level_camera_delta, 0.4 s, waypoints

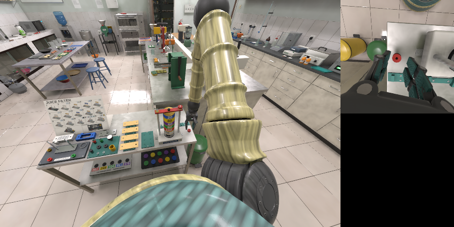R 163 729 604, 0 100 -1, -100 0 5, 44. Base. Head -41 44. Camera 802, 0 69 72, 100 0 0

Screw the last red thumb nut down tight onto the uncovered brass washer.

R501549502500495500500 B500500500
